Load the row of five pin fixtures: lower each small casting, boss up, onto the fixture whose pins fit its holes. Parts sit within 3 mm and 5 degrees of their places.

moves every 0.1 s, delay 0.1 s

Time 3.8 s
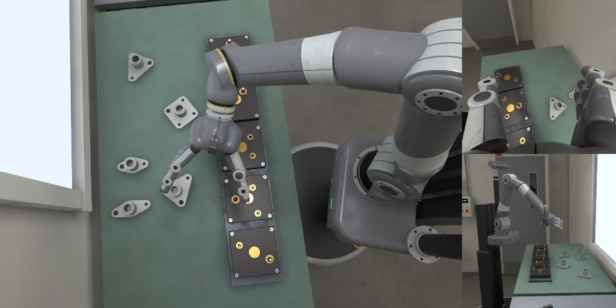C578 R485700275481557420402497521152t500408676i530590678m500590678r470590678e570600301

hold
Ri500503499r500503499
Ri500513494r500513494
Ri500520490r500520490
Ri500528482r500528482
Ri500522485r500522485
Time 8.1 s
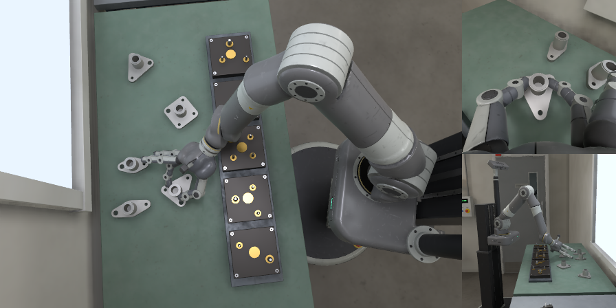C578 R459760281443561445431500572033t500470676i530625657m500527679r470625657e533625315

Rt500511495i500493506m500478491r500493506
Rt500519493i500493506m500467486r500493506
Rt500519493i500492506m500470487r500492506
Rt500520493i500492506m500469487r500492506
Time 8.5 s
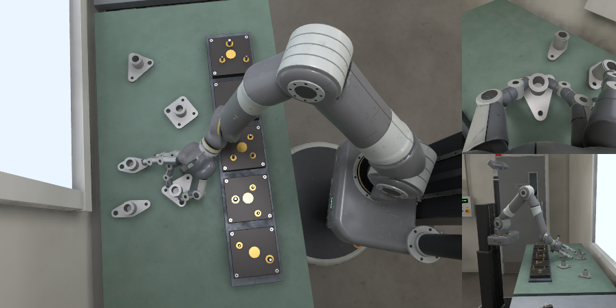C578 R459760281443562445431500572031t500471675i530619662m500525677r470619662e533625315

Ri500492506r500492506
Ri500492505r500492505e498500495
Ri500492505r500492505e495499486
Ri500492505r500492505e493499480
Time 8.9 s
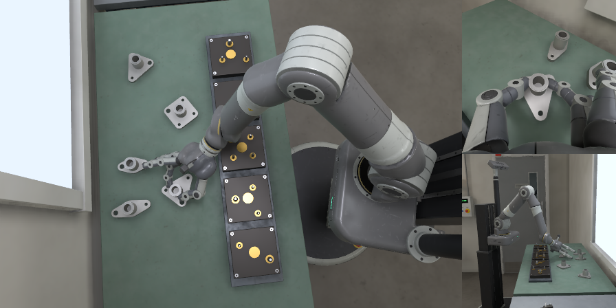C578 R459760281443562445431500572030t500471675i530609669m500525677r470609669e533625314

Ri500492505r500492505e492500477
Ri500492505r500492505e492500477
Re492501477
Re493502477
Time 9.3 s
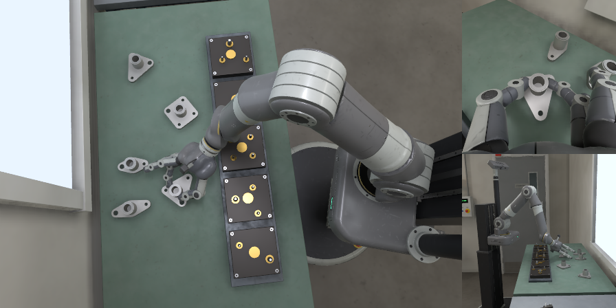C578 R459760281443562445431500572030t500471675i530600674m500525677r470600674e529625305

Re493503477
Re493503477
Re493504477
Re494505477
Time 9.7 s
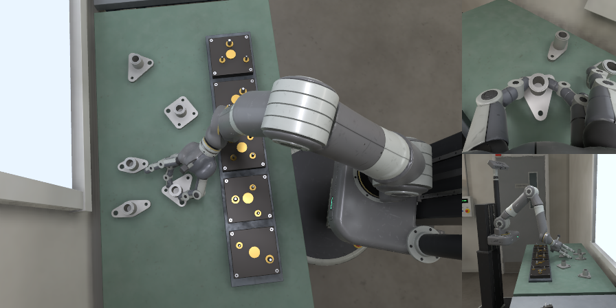C578 R459760281443562445431500572030t500471675i530598676m500525677r470598676e526626295

Re494506476
Re494507476
Re493508476
Re493509475
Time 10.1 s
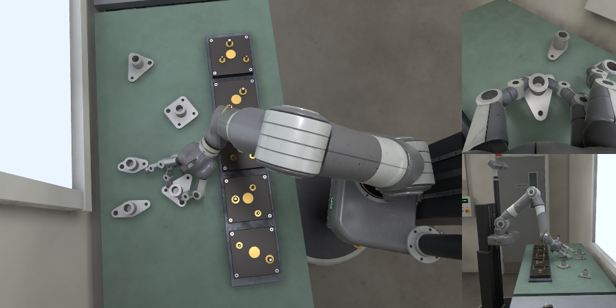C578 R459760281443562445431500572030t500471675i530598676m500525677r470598676e523628284

Re494511475
Re495512475
Re495513475
Re494514475
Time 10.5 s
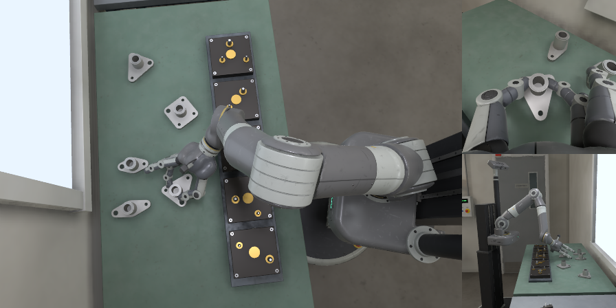C578 R459760281443562445431500572030t500471675i530598676m500525677r470598676e521632273

Re495515475
Re495517475
Re496518475
Re496519475
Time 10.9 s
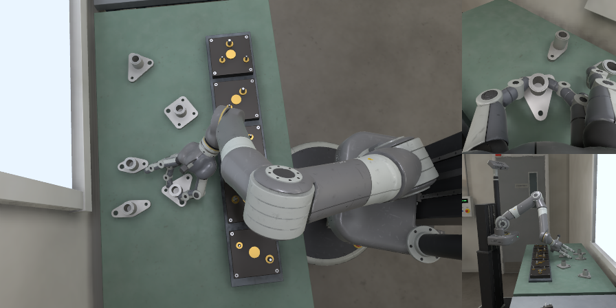C578 R459760281443562445431500572030t500471675i530598676m500525677r470598676e518639262

Re496521476
Re497522476
Re498524477
Re498525477
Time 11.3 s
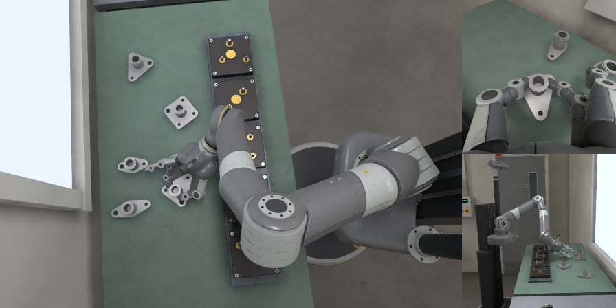C578 R459760281444562445431500572030t500471675i530598676m500525677r470598676e517648251

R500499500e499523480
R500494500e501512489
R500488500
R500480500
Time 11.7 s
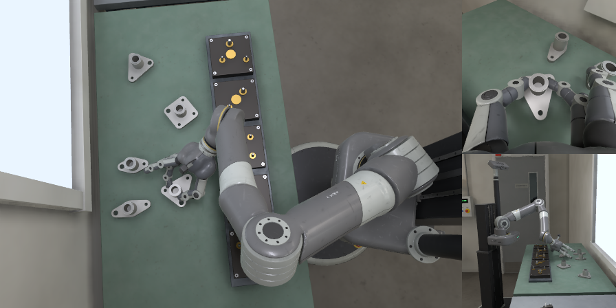C578 R459758281444562445431500572030t500471675i530598676m500525677r470598676e517656243

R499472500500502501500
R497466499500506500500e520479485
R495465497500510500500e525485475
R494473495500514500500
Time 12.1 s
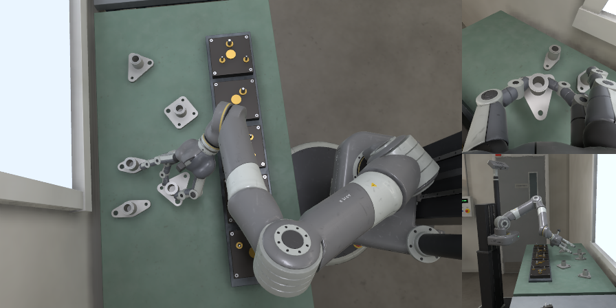C578 R458746281440562449435500576030t500471675i530598676m500525677r470598676e523649239

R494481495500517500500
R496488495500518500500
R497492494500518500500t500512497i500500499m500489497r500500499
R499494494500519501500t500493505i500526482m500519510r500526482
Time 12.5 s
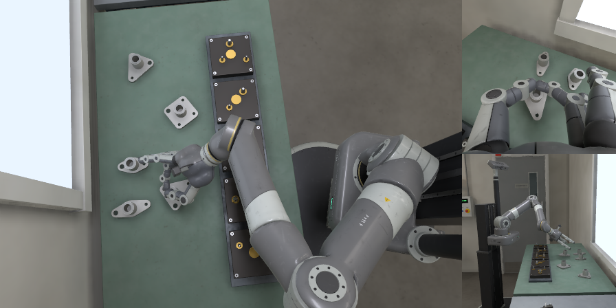C578 R455738279430562465456500590000t500484671i530598676m500502669r470598676e535648224

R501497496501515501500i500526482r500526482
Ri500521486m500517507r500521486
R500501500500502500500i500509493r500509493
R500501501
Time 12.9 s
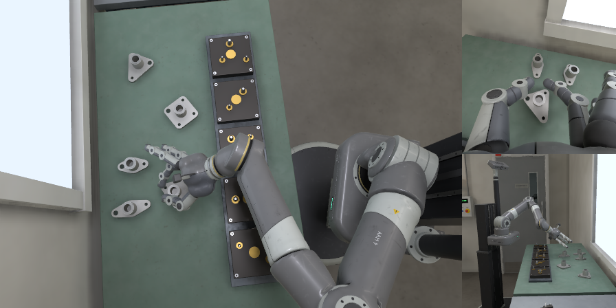C578 R455736278424562478472500596018t500478676i530622659m500520678r470622659e546651213

hold
Rt500497500m500502500
R500501501500499500500t500489500m500511500
R501501502500497500500t500481500m500519500
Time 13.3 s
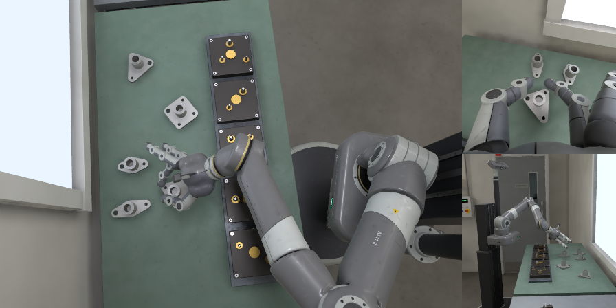C578 R455737278424562478472500596022t500476676i530624658m500522678r470624658e546651213

R502502503500494500500t500475500m500525500
R503504504500491500500t500476500m500523500r500501499
R504507504500489500500
R505509505500487500500i500501499
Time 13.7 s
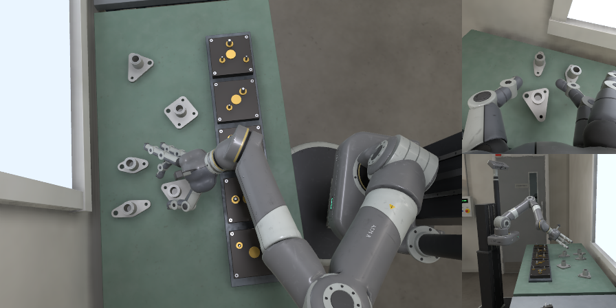C578 R456738279427562470462500593072t500452676i530624658m500547678r470624658e541650217

R505513505499488500500
R504517505499490500500
R502518503500494500500r500502498
R501516501500497500500
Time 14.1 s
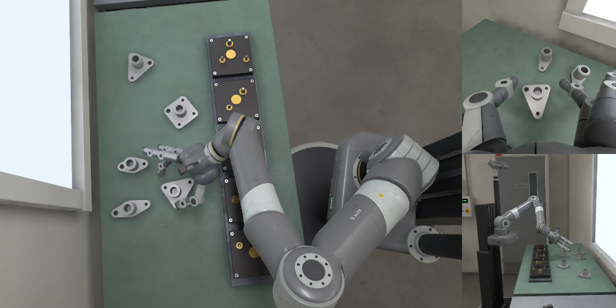C578 R458744280432561459448500585082t500446676i530623658m500552678r470623658e531649228

R501512500
R500507500i500502498e496508499
R500503500
R500502500
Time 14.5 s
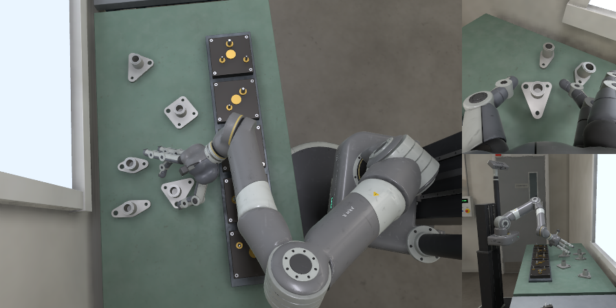C578 R458749280433561458446500584082t500446676i530623658m500552678r470623659e527652230

hold
hold
hold
R501506500t500502500i500502498m500498500r500502498
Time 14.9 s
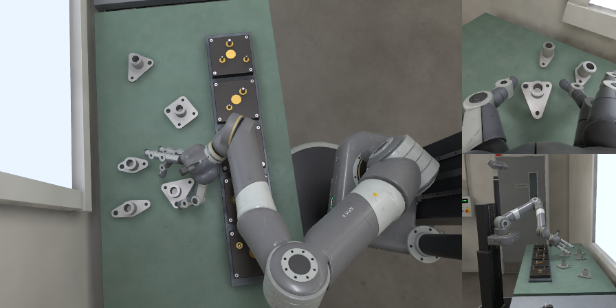C578 R458749280433561458447500585082t500446676i530623659m500552678r470623659e527653230

R501512500t500511500m500489500
R500517500t500512500m500488500
R500519500t500512500m500488500
R501517500t500512500m500488500
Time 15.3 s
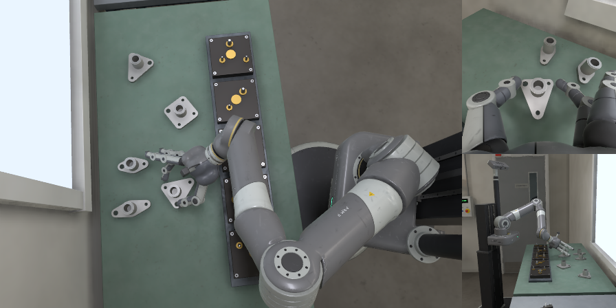C578 R459755280433561458446500584065t500454676i530622659m500542678r470622659e525656230

R501512500t500512500m500488500
R500507500t500512500m500488500
Rt500513500m500487500
Rt500503499m500497499
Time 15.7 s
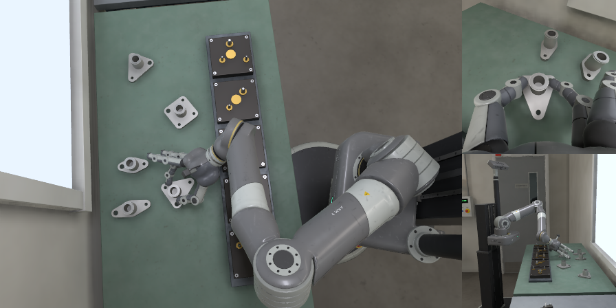C578 R459760280433561458447500584039t500467676i530622659m500529678r470622659e522660231

Rt500509497i500500499m500487496r500500499
R500500500t500516494i500497503m500475490r500497503
Rt500521492i500493505m500468486r500494505
Ri500493505m500470487r500493505
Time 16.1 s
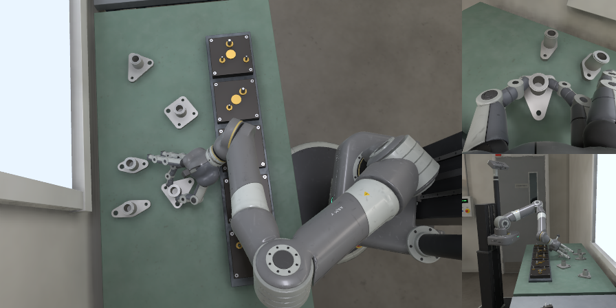C578 R459760280433561458447500585032t500471675i530619662m500526678r470619662e522660231

Rt500521493i500492506m500469487r500492506
Ri500492505r500493505e501503497
Ri500492505r500492505e501510493
Ri500494504r500495503e502514489
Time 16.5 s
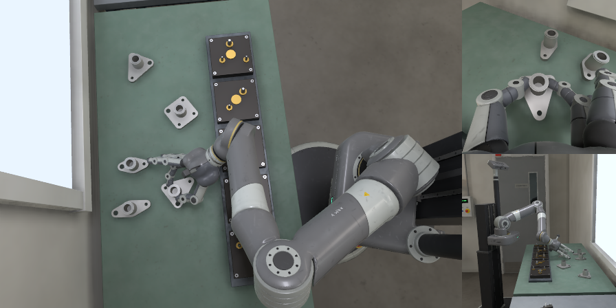C578 R459760280433561458447500585031t500471675i530609669m500525677r470610669e522661231

Ri500493504r500495503e502518489
Ri500493504r500495503e502519489
R500497500i500496502
R500492500i500497501
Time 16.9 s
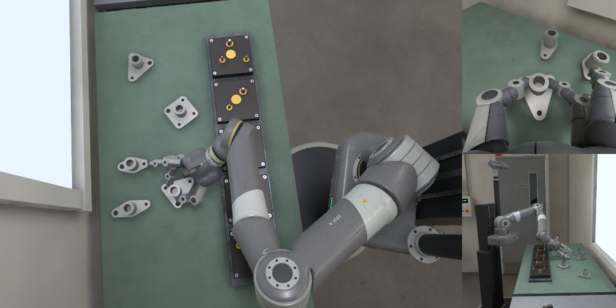C578 R459760280433561458446500584031t500471675i530601674m500526677r470604673e523668226

R500484501e504484502
R500476501500501500500i500497501r500499500
R499469499500503500500i500496502
R497464497500507500500i500496502r500498500
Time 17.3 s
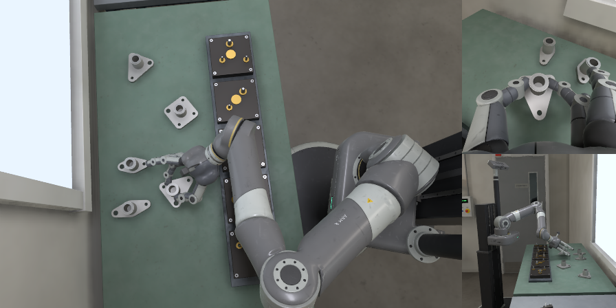C578 R458752281433561459448500585031t500471675i530598675m500526678r470601674e525663226

R496466496500512500500r500497501e532489473
R496474495500516500500r500495502e537501466
R497483494500518500500
R499489494500519500500
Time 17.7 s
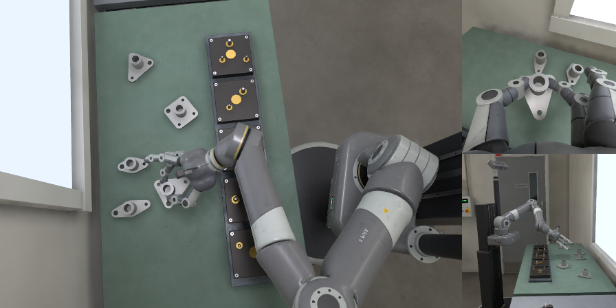C578 R457739279426562472465500594031t500472675i530595676m500526678r470597675e538658215

R502492494501519501500
R505493494501519501500
R508495493500519500500
R511496494500519500500
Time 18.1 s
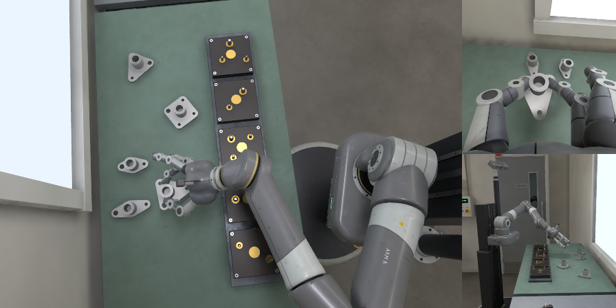C578 R458736277422562494492500600031t500472675i530595677m500526678r470596676e557661202

R514497495501519501500
R516498494501519501500
R519498494501519500500
R522499495501519500500
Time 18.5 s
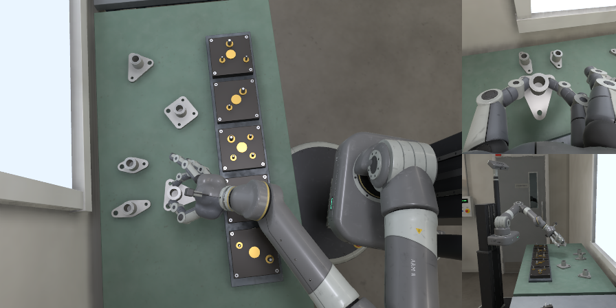C578 R464735274423561515520501598031t500472675i530595677m500526678r470596676e578663194

R524499496501518500500
R525500496501517500500
R525500497501516500500
R524500497501514500500
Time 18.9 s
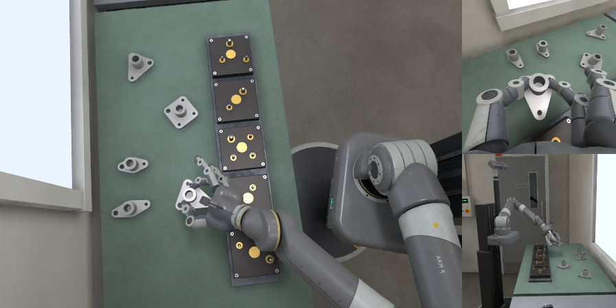C578 R474734273429561535545500589031t500472675i530595677m500526678r470596676e595652196

R524500497501513499500
R527500497501514499500e495441544
R533501498500516499500e493451544
R540502497500518499500e491459542
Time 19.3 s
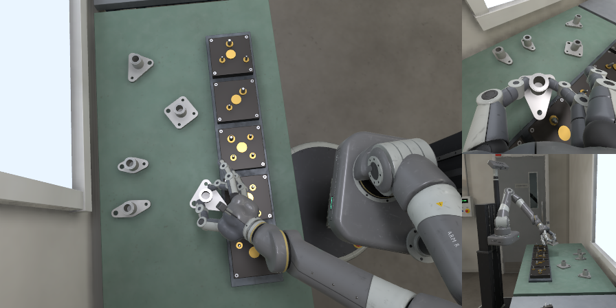C578 R486734272438561550563500578031t500472675i530595677m500526678r470596676e598628211

R543502497501519499500e488467538
R542503499501517499500e487475531
R537504499500515499500e487483524
R531505500500512499500e487490516
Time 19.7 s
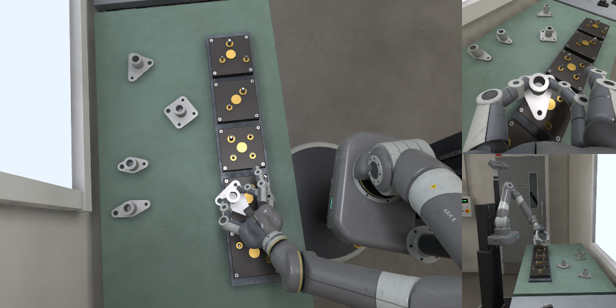C578 R505735272453561564580500560031t500472675i530595677m500526678r470596676e595613227

R523507500501509499500e488495509
R516507500501506499500e489499503
R508507500500503499500e491501500
R503506500e492501500
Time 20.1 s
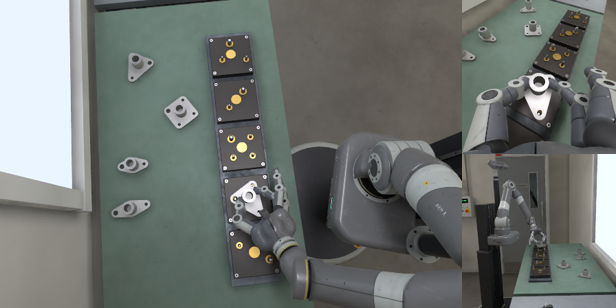C578 R514738272460561569587500550031t500472675i530595677m500526678r470596676e591611231

R501504500e492500502
Re494499503
hold
hold
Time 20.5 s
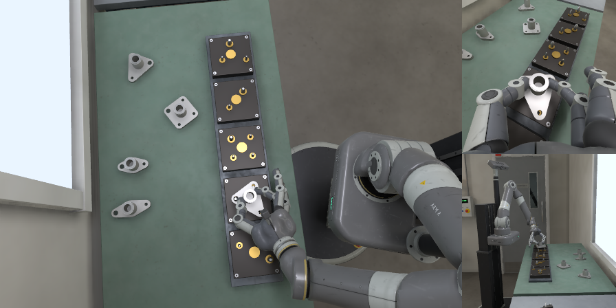C578 R514740272461561569587499550031t500472675i530595677m500526678r470596676e588611231

R500500500500501499500
R499502500499502499500e492500502
R499504500499503498500e489501502
R499505500499503498500e488501502
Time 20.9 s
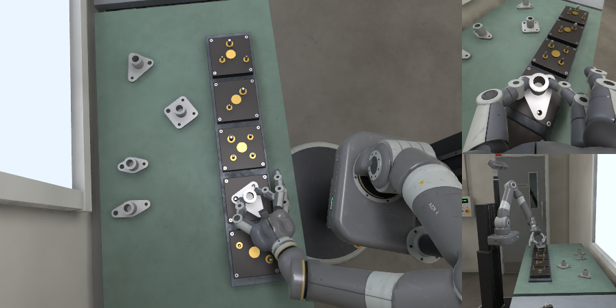C578 R514741272463562569588499548031t500472675i530595677m500526678r470596676e586611232

R499505500499502499500e490502501
R500505500e495503498
R500505500e496504496
R500505500e497504496
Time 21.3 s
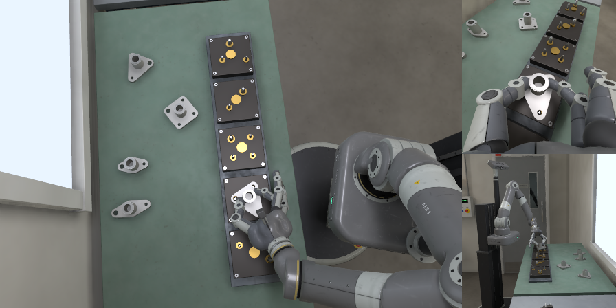C578 R514743272466563570589498545031t500472675i530595677m500526678r470596676e582612231

R500505500
R500505500
R501505500
R500505500
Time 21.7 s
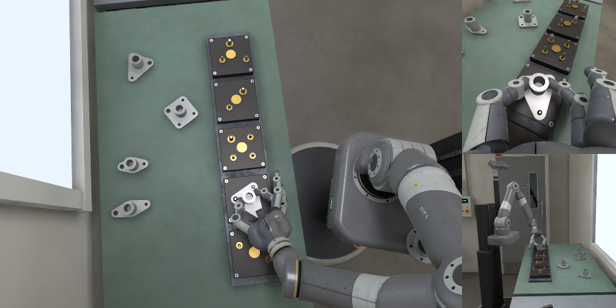C578 R514746272466563570589498545031t500472675i530595677m500526678r470596676e581614229

R500505500
R500505500
R501505500t500519494m500468486r500499501
hold
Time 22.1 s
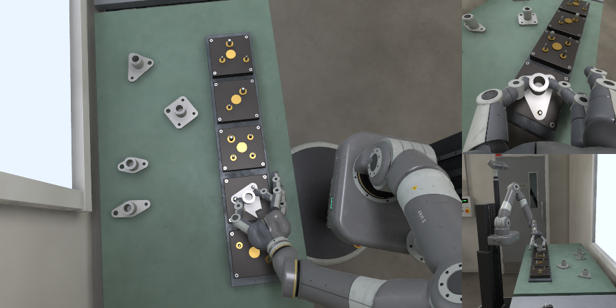C578 R514748272466563570589498545031t500472675i530595677m500526678r470596676e580616227

hold
Rt500514496m500477491
R500500500t500504499m500493498
Rt500499500m500501500r500501499
Rt500498500m500502500
Rt500497500m500503500
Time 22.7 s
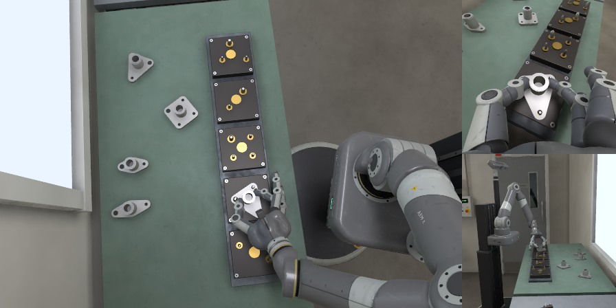C578 R514748271466563570589498546034t500470675i530595677m500528678r470595676e580616226

Rt500496500i500502499m500504500r500502499
Rt500485500i500516491m500514500r500514492
Rt500479500i500519489m500521500r500517491
Rt500480500i500519488m500520500r500516490
R500499500i500515489r500515490
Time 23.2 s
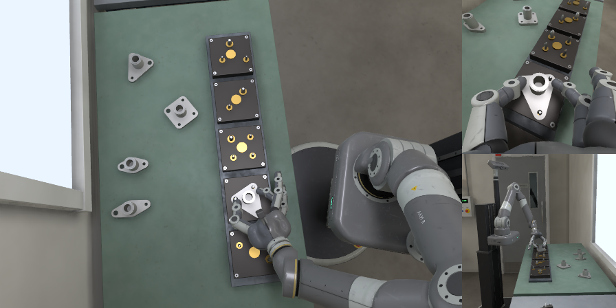C578 R514748272466563570589498545057t500459676i530606670m500540678r470606671e580616226

R500496500i500512491r500513490
R499492500i500509493m500502500
R496485501
R490479500500498500500r500503498
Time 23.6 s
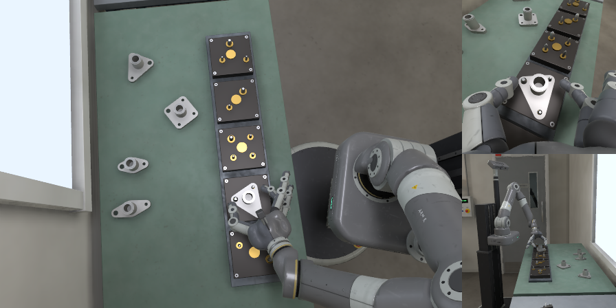C578 R514747271466563570589498546082t500446675i530623658m500552678r470622659e581614228

R478480499500495500500
R466484498501492501500
R455489497501490501500
R449493497501489501500r500501499e488506495
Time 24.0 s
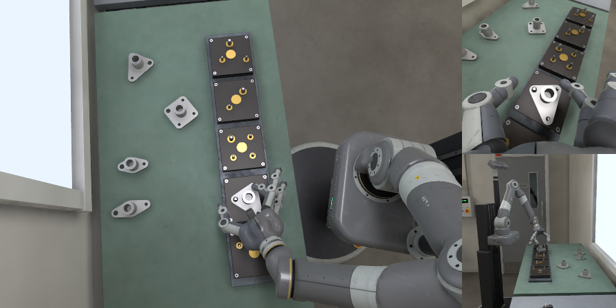C578 R504738271461563567586498552083t500446675i530624657m500552678r470624658e580610235

R447495497501488502500
R447497496500487502500
R448498496500487502500
R447499497500488502500
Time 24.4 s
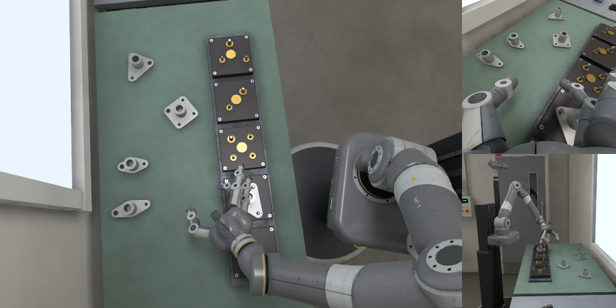C578 R481736269450562560576498565083t500446675i530624657m500552678r470623658e573613233

R447500496500488501500
R447501496500487501500
R447503497499487502500
R448504497499487502500e478520487
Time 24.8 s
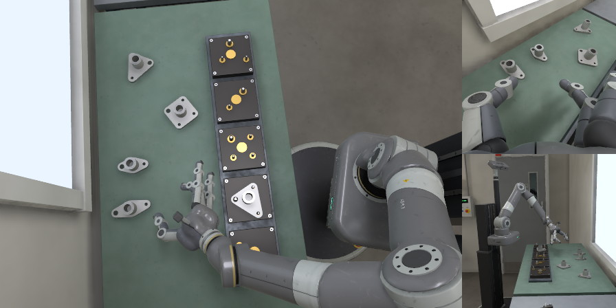C578 R458736268439561551563498578083t500446675i530624657m500552678r470623658e563618231

R447506496500487502500
R449508495500487502500
R457514497499489501500
R468518498499492501500
